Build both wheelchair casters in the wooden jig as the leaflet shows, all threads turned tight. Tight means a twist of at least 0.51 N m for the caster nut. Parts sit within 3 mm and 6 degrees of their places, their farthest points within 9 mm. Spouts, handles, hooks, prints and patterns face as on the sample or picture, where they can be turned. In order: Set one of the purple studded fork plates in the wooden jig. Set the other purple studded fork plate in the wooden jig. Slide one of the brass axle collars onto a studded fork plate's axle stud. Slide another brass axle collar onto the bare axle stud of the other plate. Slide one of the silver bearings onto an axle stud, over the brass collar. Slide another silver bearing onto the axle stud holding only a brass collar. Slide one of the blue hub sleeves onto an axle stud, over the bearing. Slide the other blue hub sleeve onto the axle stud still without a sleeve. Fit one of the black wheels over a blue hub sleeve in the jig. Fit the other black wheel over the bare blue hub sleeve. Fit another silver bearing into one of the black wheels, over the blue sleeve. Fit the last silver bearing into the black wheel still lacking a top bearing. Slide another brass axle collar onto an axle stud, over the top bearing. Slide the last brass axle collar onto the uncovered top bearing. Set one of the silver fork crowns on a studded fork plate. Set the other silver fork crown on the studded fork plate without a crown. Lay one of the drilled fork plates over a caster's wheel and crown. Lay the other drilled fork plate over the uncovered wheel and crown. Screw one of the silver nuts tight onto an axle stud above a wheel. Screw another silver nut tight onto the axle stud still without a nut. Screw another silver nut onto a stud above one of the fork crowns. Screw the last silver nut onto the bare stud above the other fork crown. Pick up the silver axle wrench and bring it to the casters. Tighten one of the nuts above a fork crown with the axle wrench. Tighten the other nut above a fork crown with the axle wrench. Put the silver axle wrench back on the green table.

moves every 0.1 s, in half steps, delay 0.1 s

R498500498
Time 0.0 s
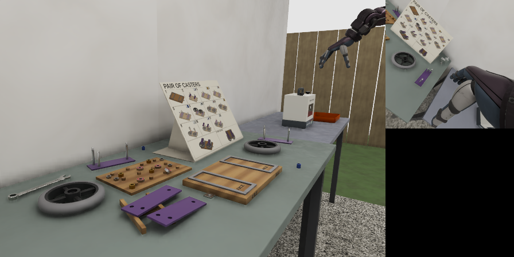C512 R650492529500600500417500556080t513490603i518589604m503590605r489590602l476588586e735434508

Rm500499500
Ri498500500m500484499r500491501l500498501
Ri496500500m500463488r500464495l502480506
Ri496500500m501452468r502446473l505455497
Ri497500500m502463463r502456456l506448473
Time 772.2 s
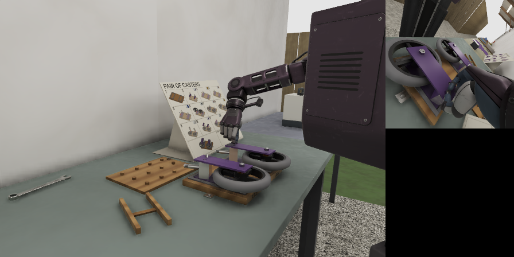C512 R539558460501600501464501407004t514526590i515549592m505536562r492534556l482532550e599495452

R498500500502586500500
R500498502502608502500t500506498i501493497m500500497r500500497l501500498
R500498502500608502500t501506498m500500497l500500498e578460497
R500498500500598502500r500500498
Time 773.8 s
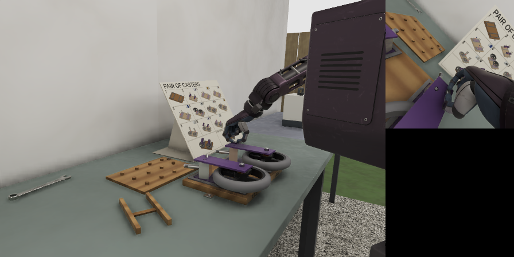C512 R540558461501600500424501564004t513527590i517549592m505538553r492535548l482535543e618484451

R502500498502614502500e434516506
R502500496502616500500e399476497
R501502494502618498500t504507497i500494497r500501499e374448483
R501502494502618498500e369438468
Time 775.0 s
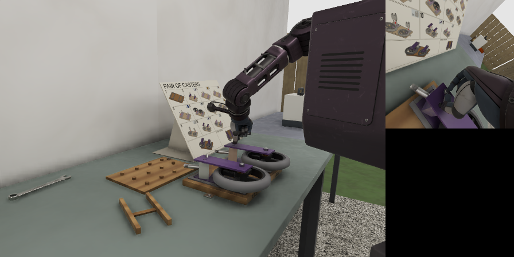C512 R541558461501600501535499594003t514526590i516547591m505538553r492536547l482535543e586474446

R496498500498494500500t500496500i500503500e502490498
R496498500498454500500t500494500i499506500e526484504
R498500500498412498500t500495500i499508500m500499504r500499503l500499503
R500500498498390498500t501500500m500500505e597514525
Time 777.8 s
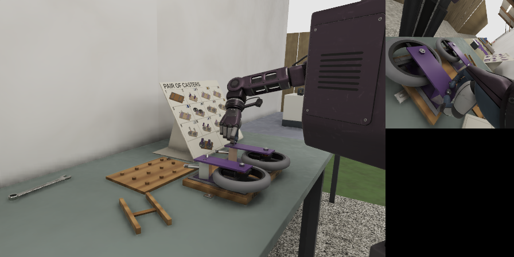C512 R539558461501600500465500406011t515523590i515556591m505537562r492534555l482532550e599498451

R500498496
Ri501495500
Rt500497500i501495500
hold
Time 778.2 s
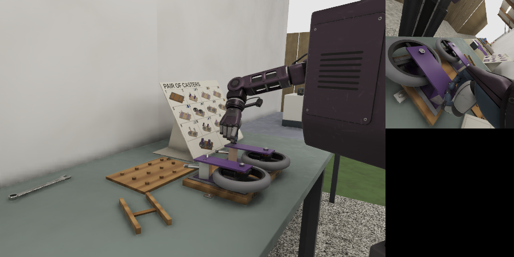C512 R538558460500600500465500406004t514527591i515550592m505537562r492534555l482532550e599497452

Rt500500499i500499499
R500502500502508500500t500504498i500497498m500500498r500500499l501501499
R500502502502546500500m500500497r500500498l501501498
R500500502500586500500t501504499e577480507
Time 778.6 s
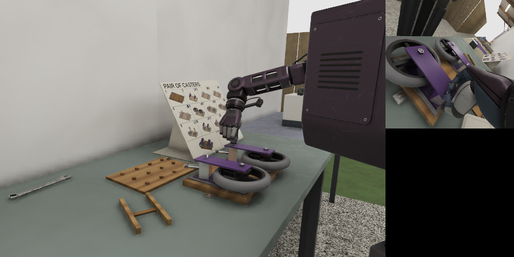C512 R538558460500600501460501409004t514526590i515549591m506537561r492534555l482533549e599497452

R502500502500608500500i501496499m500500497r500500497l500500498
R502500502500610502500m500500497l500500498
R500500500500598502500i501496498e552450495
R500500498498582502500t501504498i501495497m500500498r500501498l500500498
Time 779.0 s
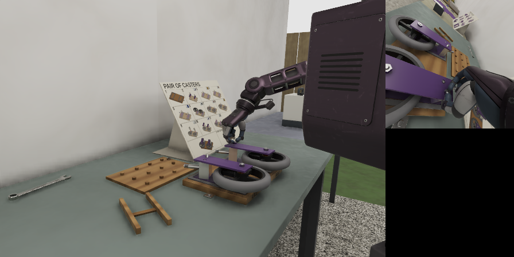C512 R539558461501600501406501466003t514527590i516549592m506537557r492534552l482533546e617488452

R500500498500566502500i501494497m500500498
R500500498500556502500t502507497i501493497m500500498r500500498l500501498e485434489
R500500498500542500500m500500498r500500498e475440488
R500500496500532500500e467450489
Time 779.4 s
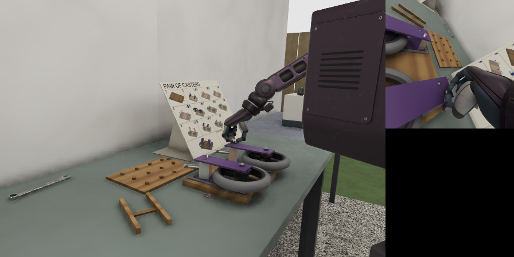C512 R539558462500600501400500503003t513526590i516548591m506537555r492534550l482534545e616478451

R500500498500526500500e463452487
R501502494498526500500m500501498r500501499l500501499
R501502494498536498500
R502502496500550498500
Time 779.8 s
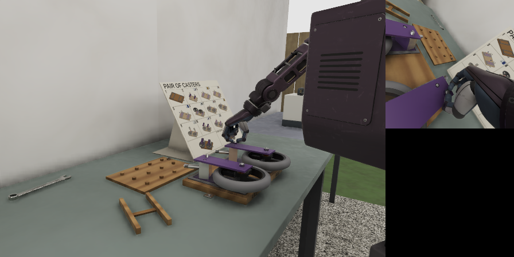C512 R539558461500600500402500522003t513527590i516548591m506537554r492535548l482535544e610469448

R502502500502566500500
R502500502502578502500t503507498r499501499
R502500502502594502500e481542508
R502502500502608500500
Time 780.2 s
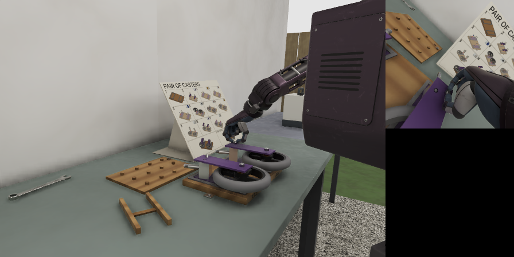C512 R539558461500600500424500565004t513527590i516548592m506538553r492536548l482535543e618482451

R500502498500616500500e420510503
R500502496500616500500e393470492
R498502496500618498500e369444476
R498502496502610498500e376444465
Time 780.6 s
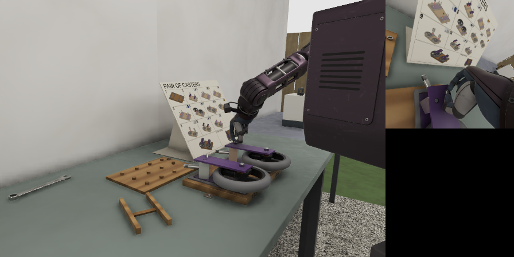C512 R540558461499600500493500600003t513526590i516547591m506538553r491536547l482535543e603482451

R498500496502572498500e417468471
R500500498502532498500
Rt506508496
hold
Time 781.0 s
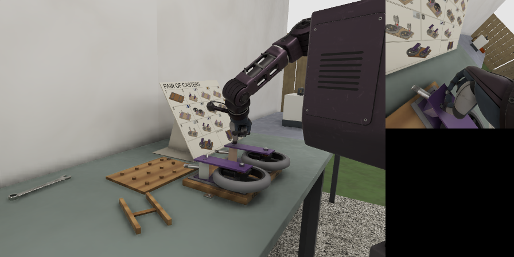C512 R540557461499600501535499594004t512526591i516548591m506538553r491536547l482535543e587474446

hold
Rt502504499i500497499e494496497
Rt499500500i500500501
Rt500498500i500502500
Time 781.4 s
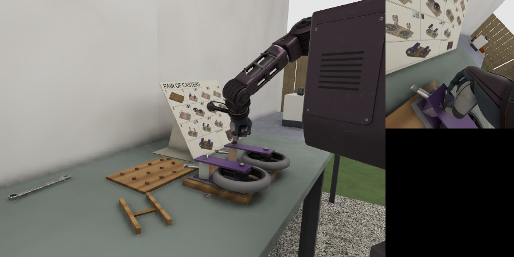C512 R540557461500600501535499594004t513526591i516548591m506538553r491536547l482535543e586474446

R498500498498494500500t500495500i500505500
R498500500498454500500t500494500i499508500m500499502r500500501l500500501e526484504
R498498500500412498500t501498500m500499506r500499504l501498503
R498498498500390498500m500499507r500499503l500499503e593512524
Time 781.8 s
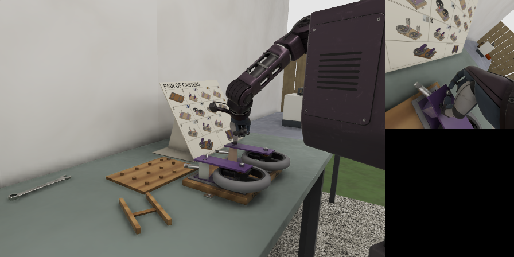C512 R540558462500600500514500599012t512521591i516554592m506537554r491536548l482535544e588473446

R498498496500386500500t502502500i499501500m500499506r500499505l501498504e627550533
R498500500500386500500m500500504r500500503l500499503e629564525
R498500502500390500500l500499503e607546510
R498500500500400500500m500501502r500500502e570522500
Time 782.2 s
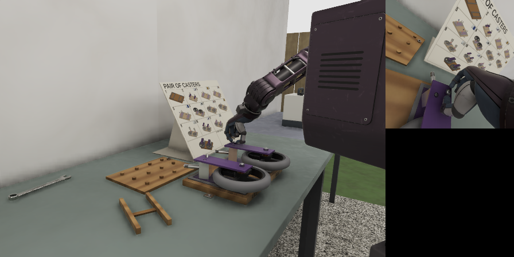C512 R539558461501600500438501578011t514522591i514556592m506536561r491535553l482533548e609479451

R496498498500412502500e546514498
R496498498500428502500l501500501e524508498
R498498500500440502500e512506499
R498498500500446500500r500499501e510518501
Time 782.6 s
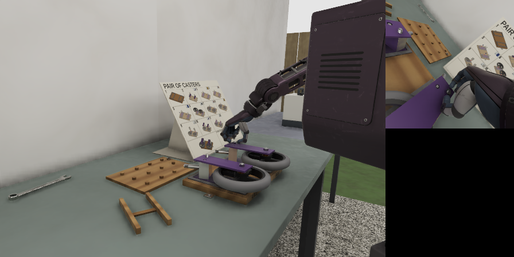C512 R539558461500600500403500526011t514523591i514556592m506537562r491535555l482533550e620482451

R498498498500450500500
R498500496500450500500
R498500496500446500500
R498500496500438500500
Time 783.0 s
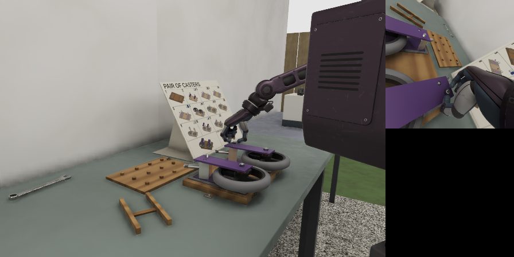C512 R539558462500600500400500495011t514523591i514556592m506537562r491534555l482533550e621487451

R497500494500428500500
R497500494502414500500
R497500494502400500500e430530504
R497500494500388500500e406510500
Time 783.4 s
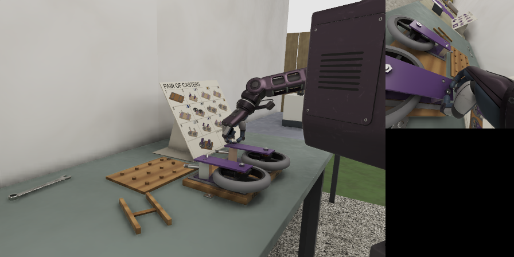C512 R539558461500600501417501444011t514523591i514556592m506537562r491534555l482533550e617498452

R499500494500392500500e395490497
R499500494500430500500
R500496496502472498500
hold
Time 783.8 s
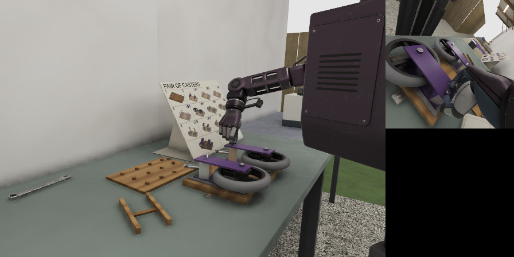C512 R538558460499600500464499407011t514523591i514556592m506537562r491534555l482533550e600498452

hold
hold
Rt500505500i500495500e496494500
R500500500
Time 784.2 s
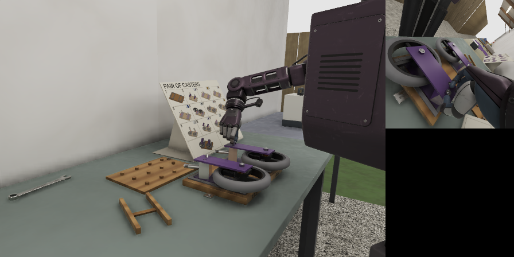C512 R538558460500600500465500406010t514523591i514555592m506537562r491534555l482533550e599497451

Ri501495500
R502502498i501495500
Rt500497500i501495500
Rt500499499i500498499
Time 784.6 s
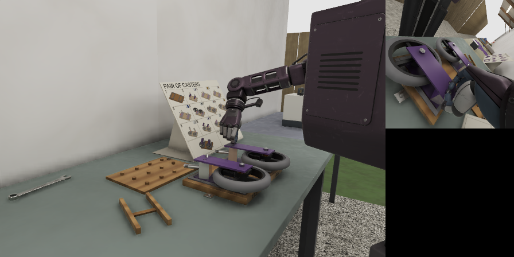C512 R539558460500600500465500406004t514526591i515550592m506537562r491534555l482533550e599497452

Rt501502498i500497497m500500498r500500498l500500499
R500500500500508500500i501497497m500500497l500500498
R498500500500546500500t501504499i501495498r500500497e541486504
R498500500500588500500i501495499m500500497l501500498
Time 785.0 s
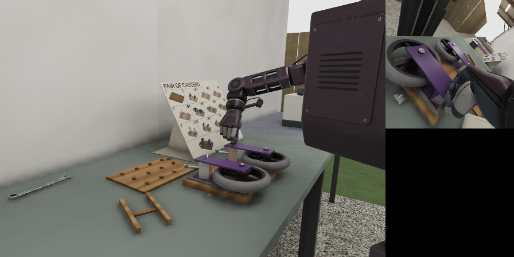C512 R538558461500600500460500408004t515526589i516549591m506537560r491534554l482533549e599497452

R500498502500608500500m500500497r500500498l501501498
R502500502500610502500t501504499i501495498r500500498
R500500500500596502500t501505498i501494497m500500497r500500498l500500498e554440493
R500500498500582502500r500500498l500500498
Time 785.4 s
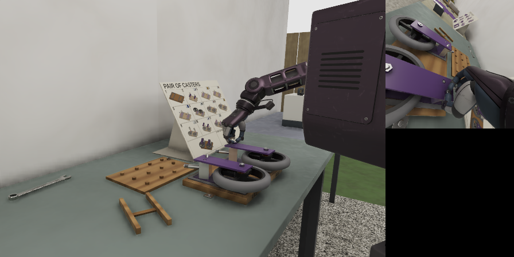C512 R539558461501600501409501458003t514527590i516549592m506537557r492534551l482534546e615492452

R500500498500568500500m500500498r500500498e499428490
R500500498500556500500m500500498r500501498l500501498e485436489
R500500498500542502500t503506498m500500498r500501498
R500500496500530502500e467448489
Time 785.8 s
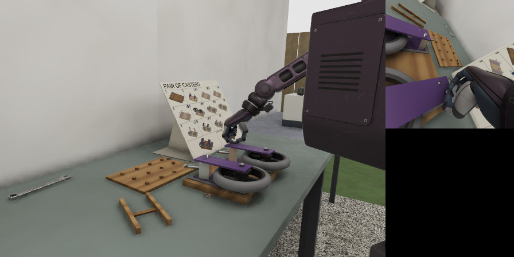C512 R539558462500600500400500506003t513527590i516548591m506537554r492534549l482534544e614475450

R500500496500522500500e461452487
R502500496500520498500e473470490
R501502492500528498500e521522506
R499502494500544498500e558568517
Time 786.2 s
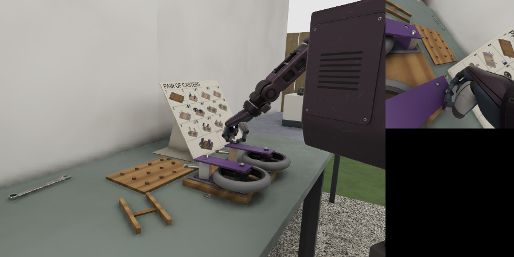C512 R539558462500600500402500519003t513527590i516548591m506537553r492534548l482534544e609469448

R502502500502560500500
R502500502504572500500m500501499r500501499l500501499
R500500502504588500500
R500500500502602502500e463534507
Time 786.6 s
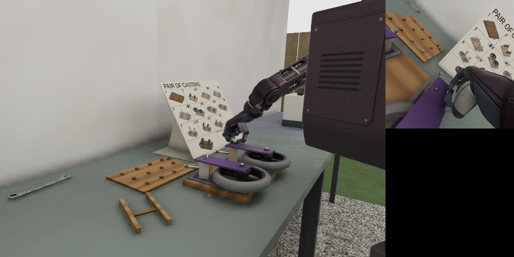C512 R540558461501600500425501566004t513527590i516549592m506538553r492535547l482535543e617484451

R500502498502612502500e430510504
R500502496502616500500e401486497
R498502496500616498500e382460484
R498500496500618498500e373444469
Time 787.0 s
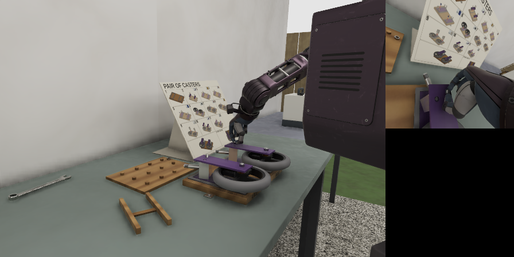C512 R540558461499600500485500599003t513527590i516548591m506538552r492535547l482535543e606484452

R500500496502590498500e401456469
R500500498504544498500
hold
R498500500500502498500t505506497r500501500
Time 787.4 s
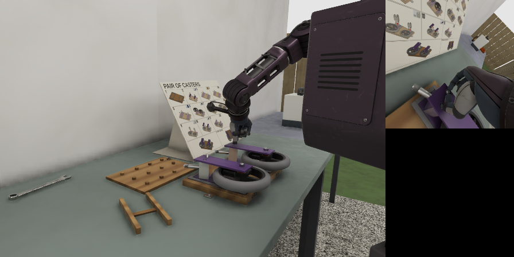C512 R540558461499600501535500594004t512526590i516548591m506538552r492535547l482535543e587476447

hold
hold
Rt503505498i500496498e494494497
Rt501501500i500499500
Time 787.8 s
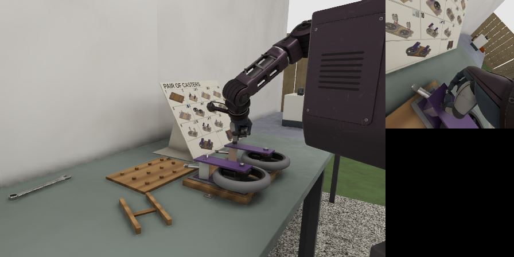C512 R540558461500600500535500594004t513526590i516548591m506538552r492536547l482535543e587476447

R496498500t500499500i500501500e491490495
R498498500500494498500t500496500i500504500
R498500500500454498500t500495500i500505500
R498500500500412500500
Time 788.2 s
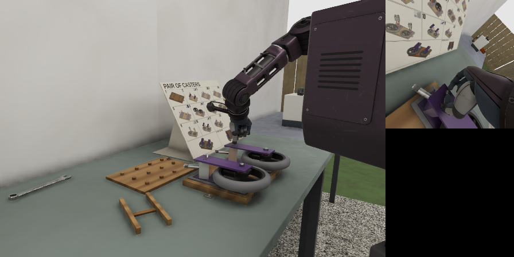C512 R540558461500600500530500595007t513524590i516550591m506538552r492536547l482535543e586474446

R498500498500390500500t501500500i500504500m500499504r500500502l500499501e599512525
R498500498500384500500i499503500m500499505r500498505l500498504e623546529
R498500498500384500500r500499503l500499503e624556521
R498498500500388500500t501501500m500500505r500498505l501499505e601536507
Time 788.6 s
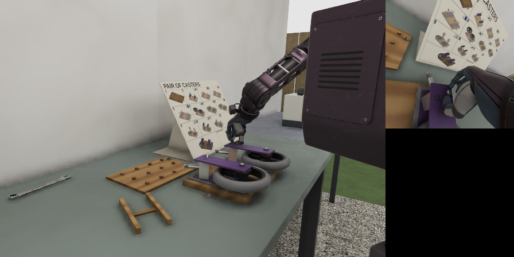C512 R539558461501600500455500589011t513523590i515555591m506537556r492535550l482534545e603476450

R496498500500400500500m500500505r500499504e568520500
R496498498500412500500r500499504l501499503e542510498
R498498498500426502500e522504498
R498498500500438502500l500500501e510502499
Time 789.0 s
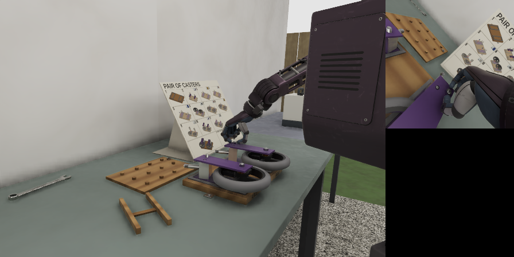C512 R539558461501600500406501535010t514523590i515555591m506537562r492533555l482533549e619481451

R498498500500448500500l500500501e504512502
R496500498500450500500
R498500496500450500500
R498500496500446500500
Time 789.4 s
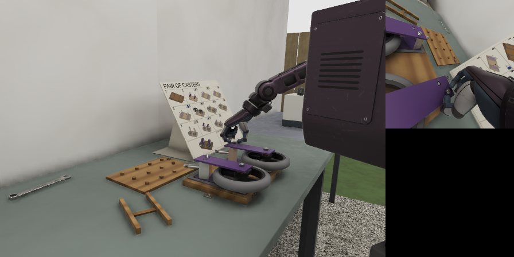C512 R539558462501600500400501504010t514523590i515555591m506537562r492534555l482533550e620484451

R498500496500438500500
R497500494500430500500
R497500494500412500500e456542504
R499500494500398500500
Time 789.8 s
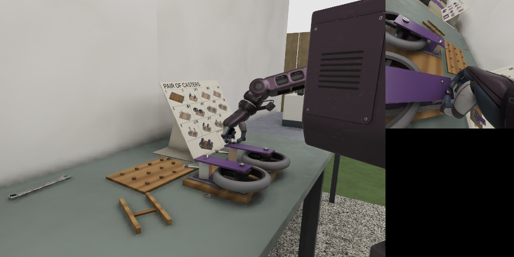C512 R539558461501600500408501460010t514523590i515555591m506537562r492534555l482533550e619495452

R497498494500388500500e408520500
R499500494500392500500e401502495
R497498494500430500500
R500498496502470500500
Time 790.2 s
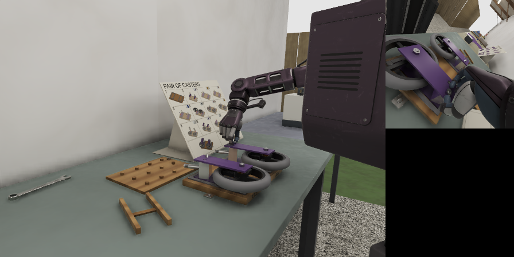C512 R538558461500600500459500409010t514523590i515555591m506537562r492534555l482533550e602499452

R502498498502494500500
hold
hold
R498498498t500505500i500495500e496490500
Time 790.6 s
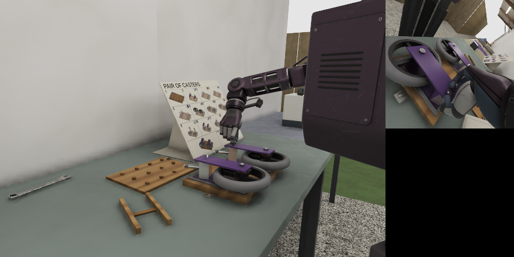C512 R539558460500600500465500406010t514523590i515555591m506537562r492534555l482533550e599499451

R500498498e498486500
Re498488500
Rt500499500i500495500
R500500498t501497500i501495500
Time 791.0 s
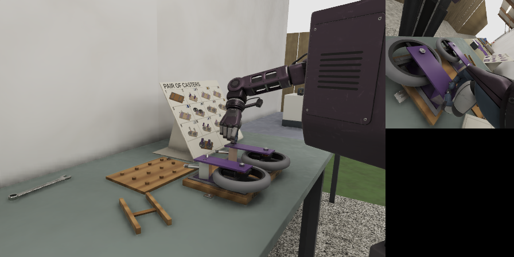C512 R539558461500600500465500406004t514527591i515551592m506537562r492534555l482533550e599497451

Rt500498500i500499500
Rt501502499i501498498l500500499
R500500500500508498500t501505498i501496497m500500497r500500498l500500498
R498500500502546498500t501505498
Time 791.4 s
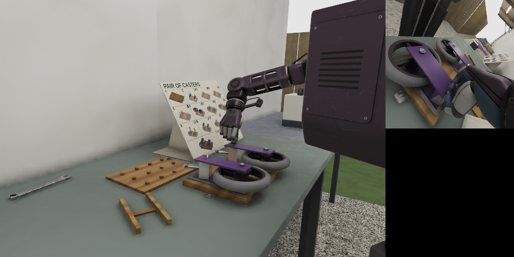C512 R539558460500600500463500407004t515526590i516550591m506537561r492534555l482533549e599497452

R498500502502588500500t501506498i501493497r500500497l501500498
R500500502502608502500t500506498m500500497l501500498
R502500502500608502500r500500498
R502500500500596502500m500500497r500500498l500500498e548442496
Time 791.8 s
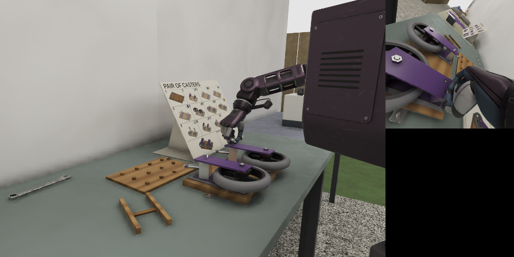C512 R539558461501600501418502442003t514527590i516549591m506537558r492533552l483533547e611494452

R500500500500582502500t502505498m500500497r500500498l500500498
R500500498500568502500r500500498
R500500498500558502500m500500498r500500498l500501498e485434489
R502500496500544500500e477444490
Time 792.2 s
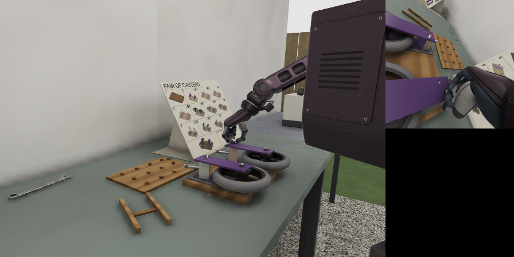C512 R539558462500600501400501494003t513527590i516548591m506537555r492533550l483533545e617481451

R500500496500532500500t503507498i501494497m500501498r499501498
R499500494500528500500e463450487
R499502490498530498500e498494498
R499502492498542498500e541552512
